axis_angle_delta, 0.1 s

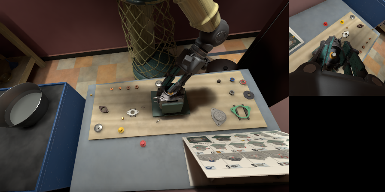R 624 -577 189, -18 -68 -71, -97 26 0, 30. Camera 785 -843 670, -39 29 -87, 74 67 -10

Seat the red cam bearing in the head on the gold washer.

position: 0.4 0.8 0.2; rotation: 0.08 0.03 1.00 0.5; gripper: 4.9
